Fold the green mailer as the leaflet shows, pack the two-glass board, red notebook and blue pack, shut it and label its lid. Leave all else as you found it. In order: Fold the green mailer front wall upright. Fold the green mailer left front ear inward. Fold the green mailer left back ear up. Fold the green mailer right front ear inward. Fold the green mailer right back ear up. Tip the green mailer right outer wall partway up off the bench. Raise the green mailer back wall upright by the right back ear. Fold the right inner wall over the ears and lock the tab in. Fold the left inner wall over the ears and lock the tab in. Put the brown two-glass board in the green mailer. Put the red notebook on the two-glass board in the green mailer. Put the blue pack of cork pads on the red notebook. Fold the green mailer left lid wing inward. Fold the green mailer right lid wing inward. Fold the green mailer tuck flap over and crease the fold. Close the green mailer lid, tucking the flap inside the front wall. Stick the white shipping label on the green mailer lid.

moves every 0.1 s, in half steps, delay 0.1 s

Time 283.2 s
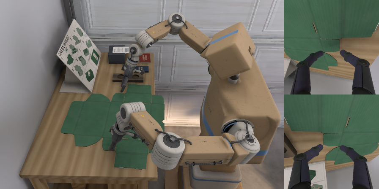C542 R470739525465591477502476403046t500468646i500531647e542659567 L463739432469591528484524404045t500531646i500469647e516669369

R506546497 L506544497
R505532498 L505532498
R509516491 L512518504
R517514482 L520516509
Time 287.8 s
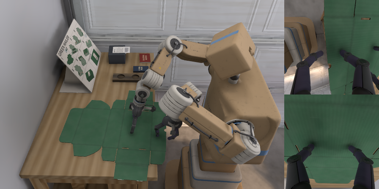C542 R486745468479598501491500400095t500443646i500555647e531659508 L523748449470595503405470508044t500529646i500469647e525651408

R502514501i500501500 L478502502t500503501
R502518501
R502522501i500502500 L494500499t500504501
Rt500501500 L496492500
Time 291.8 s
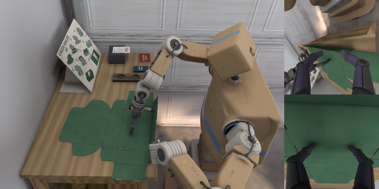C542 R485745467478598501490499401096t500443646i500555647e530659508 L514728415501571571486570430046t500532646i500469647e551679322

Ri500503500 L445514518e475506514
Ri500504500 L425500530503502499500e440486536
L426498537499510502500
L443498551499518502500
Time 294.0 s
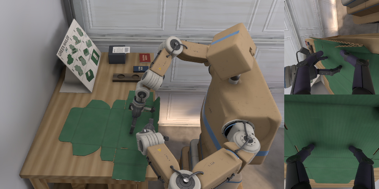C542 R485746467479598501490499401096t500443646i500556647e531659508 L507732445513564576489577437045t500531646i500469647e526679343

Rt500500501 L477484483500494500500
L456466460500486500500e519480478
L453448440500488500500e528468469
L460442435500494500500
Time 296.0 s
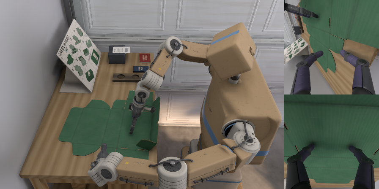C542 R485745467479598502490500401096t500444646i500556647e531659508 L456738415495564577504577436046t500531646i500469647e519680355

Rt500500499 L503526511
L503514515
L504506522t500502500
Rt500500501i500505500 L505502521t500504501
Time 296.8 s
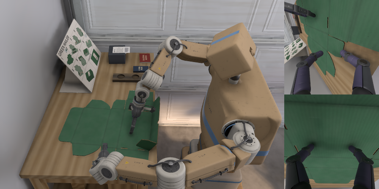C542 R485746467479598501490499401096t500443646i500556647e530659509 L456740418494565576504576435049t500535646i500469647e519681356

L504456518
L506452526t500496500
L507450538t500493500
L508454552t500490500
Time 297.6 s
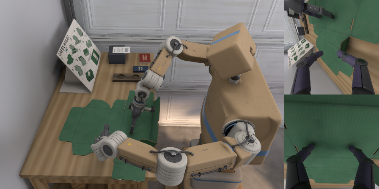C542 R485746468479598502490500401096t500443646i500556646e530659508 L458725434495565576504576435034t500520643i500469647e518674361

L509536568496500498500t500510504
L507550558489498499500t500515505
L506556548485498499500t500517504
L507552538484500500500t500510501
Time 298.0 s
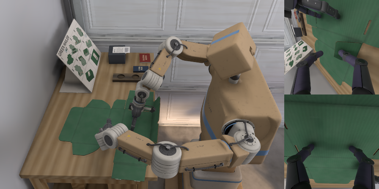C542 R485746468479598502490500401096t500443646i500556646e531659508 L459734446495570571505572430045t500531647i500469647e515677370

L505546525487500500500t500507500
L503528511
Ri500506501 L503514506t500506501
L503510506500500500500
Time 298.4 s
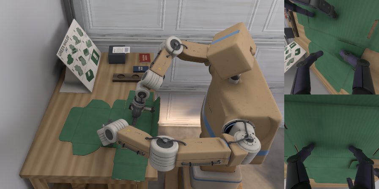C542 R485746467478598502490500401096t500443646i500556646e530659508 L460739448495574567505567426043t500529645i500469647e514677375

Rt500502500 Lt500509502
R505518503t500507500i500497501 L503504506t500515502i500494500
R511488513501498498500t500513500i500490500 L503476499504500500500t500530500i500482500
R516454525 L503444490507504499500t500538499i500480500
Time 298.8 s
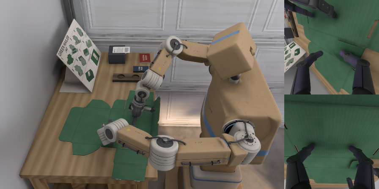C542 R486745468479598501490499400090t500448646i500554647e530659510 L460738449495574567505567426056t500536646i500463647e514677375

R520422535498500499500i500489500 L509422471502514501500t500536497
R529410543490500497500t500503500i500489500e519442567 L522416464490524501500t500521496
R542420557474500493500t500502500i500489500e518456623 L542440486468522508500t500495501
R553430570457498488500t500504500i500489500e523480676 L558468515449514515500t500484503
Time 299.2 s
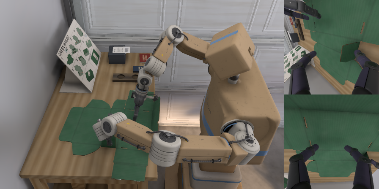C542 R491729476481598493490491401067t500456646i500540647e534648526 L463724443502579561494561421104t500570643i500449647e516664376

R561438576447494485500t500507500i500495500 L567498540439504521500t500483503
R566442576444494486500t500511500i500495500 L568516550436496522500
R574454574443494488500t500504499i500492498 L568530555437494525500t500496500
R581468569444494490500t500513497i500476494 L565542553441494525500e535478646
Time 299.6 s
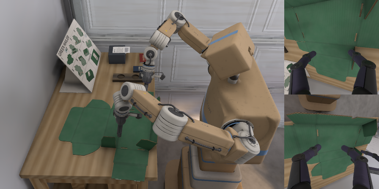C542 R504718491490590457491456411050t500466646i500532647e545653566 L476727451487597521488520403088t500553646i500449647e521652394

R589490555448496495500t500504499i500495499 L551560541459496517500
R594510544455498499500t500512498i500488497 L537574524479498509500
R582532528465504502500t500497502i500511503 L517566507
R569550519471508503500 L507550499500500500500
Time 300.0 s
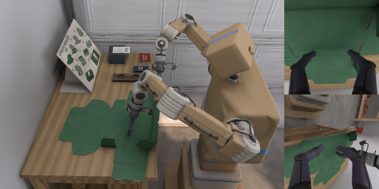C542 R521719500490572431492430429029t500475645i500520644e566670590 L483741457479598502489500401087t500552646i500449647e523656409

R546566511479516500500 L504534497
R527572505488520501500 L503526499
R512548499496514500500t500499500 L501522498
R498518499e502500501 L502524496
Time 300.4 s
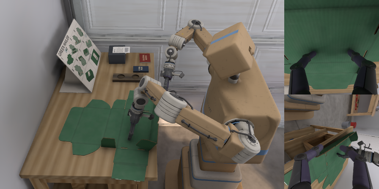C542 R528731502481564426485423438045t500469646i500530647e577681596 L483745457479598503489500401087t500553646i500449646e522659409

R464500499 L502526496
R431498497 Li500498501
R416498491501496498500
R417498485500492500500 Lt500499501
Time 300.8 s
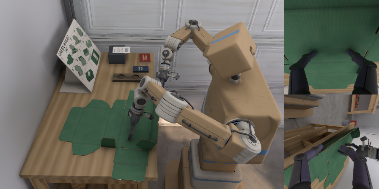C542 R517732501483564426485424437046t500468646i500530647e568679593 L483745458478598502490500401087t500553645i500449645e522659410

R521498500500502500500 L501498498500500500500t500497501i500499502
hold
hold
Li500501501
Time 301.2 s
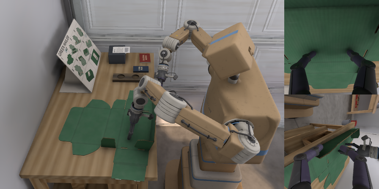C542 R519732502482564426484423438046t500468646i500530647e571680594 L483745458478598502490500401085t500550646i500449647e522659410

Lt500501500
Lt500499500i500503500
R500498500 L504504497t500495500i500509500
R495496502499502502500 L504512497t500490500i500516500
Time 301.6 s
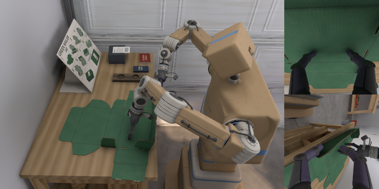C542 R519732502482564426484423438046t500468646i500530647e571680594 L483745458478598503490501401085t500550646i500449647e522659409

R480496499 L504518497i500515500
R454496489502496501500 L502520496t500492500i500513500
R434498476502488501500e429484467 Lt500495500i500509500
R432498454500480500500e414482454 Lt500497500i500506500
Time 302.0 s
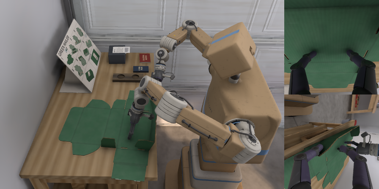C542 R511731500484564425487423437046t500468646i500530647e563678590 L483745458478597503490500401084t500550646i500450646e522659410

R449498439500480500500 L503518495i500505501
R470498425500488500500 Lt500498501i500504501
R491496420499494502500t500501500 Lt500499500i500503501
R514496423499496502500
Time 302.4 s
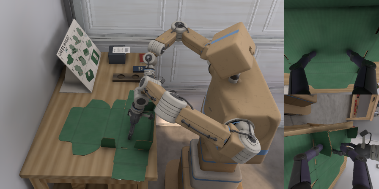C542 R503732486492564424493423436046t500468646i500530647e548676580 L483745458478598502490500401084t500550646i500449646e522659410

R532498431501492503500 Li500502501
R541498449500492500500 Lt500500501
R536498467500492500500t500501499
R522498485
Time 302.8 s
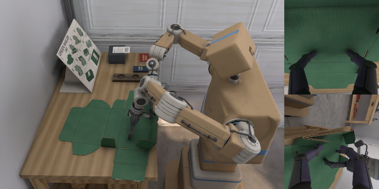C542 R510731475496564424497424436045t500469646i500530647e544677575 L483745458478598502490500401084t500550645i500449645e522659410

hold
Lt500501501
hold
Li500501501
Rt500499501
R500498496
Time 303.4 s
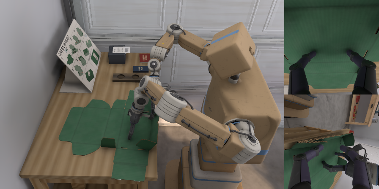C542 R511732475496564424498423436044t500469645i500530647e543677575 L483745458478598502490500401084t500550646i500449645e522659410

hold
hold
Rt500499500
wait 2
R490486515500506500500e511488513
R471470541500512500500
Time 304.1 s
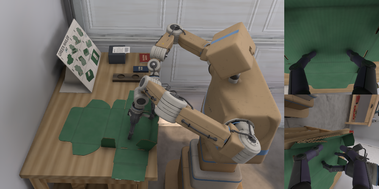C542 R511731475496564424497423436046t500468646i500530647e544676575 L483745458478598502490500401084t500550646i500449645e522659410

R469452563500514500500
R477442572
R463448578500506500500
R432466579500508500500t500501500
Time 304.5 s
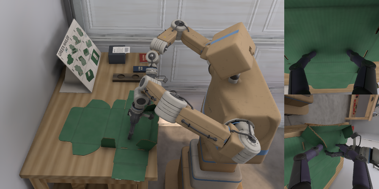C542 R505722488490564424493423436046t500468646i500530647e552672582 L483745458478597502490500401084t500550646i500449645e522659410

R409490576500510500500
R406508570500510500500e480496482
R409530564503512499500e471504478
R412548557502514501500e468512471
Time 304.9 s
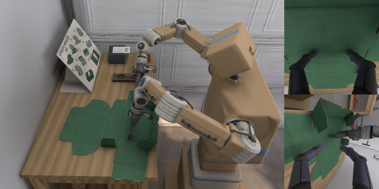C542 R486721504486564424488423438045t500469646i500530647e549671579 L483745458478598502490500401084t500550646i500449645e522659410

R416564550502514501500e462526470
R420566548502512501500
R442548532502510501500
R475520514
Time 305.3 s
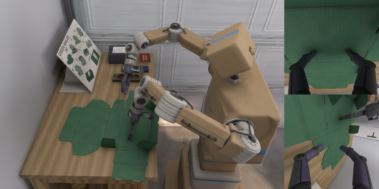C542 R469733515480564426483423438045t500469646i500530647e542677573 L483745458478598502490500401084t500550646i500449645e522659410

hold
hold
hold
hold
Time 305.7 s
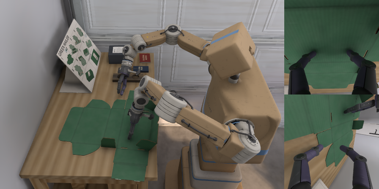C542 R467735516478564427482423438045t500469646i500530647e541677573 L483745458478597502490500401084t500550646i500449645e522659410

R502514492
R504530488500502500500
R504534488
R502526492
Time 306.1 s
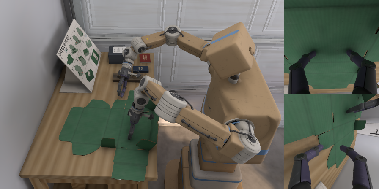C542 R468740515478564427481423439045t500469646i500530647e541680573 L483745458478598502490500401084t500550646i500449645e522659410

R500512484
R499502477
R501500480t500498500
R502498483
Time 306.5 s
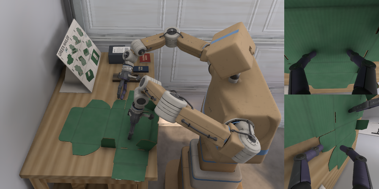C542 R467741513477565427481424438046t500468646i500530647e540681572 L483745458478597502490500401084t500551646i500450645e522659410

R501490485t500500501
R501478485
R502466483
R502456479t500506500
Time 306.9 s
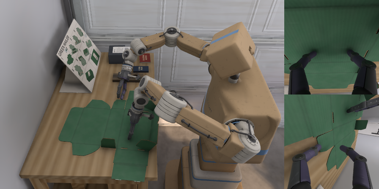C542 R467738512477565428481424438051t500463647i500530647e540679572 L483745458478598502490500401084t500551646i500450645e522659410

R501452469t500508499
R499450459t500509499
R498454444t500510499
R497464435t500509499
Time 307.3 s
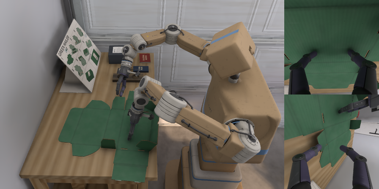C542 R467728506477565428482424437044t500470645i500530647e539674570 L483745458478597502490500400085t500553646i500452645e522659409

R493482428t500504500
R491496427t500498501
R493516428501500498500t500494502
R494534431504500497500t500491503e474506456
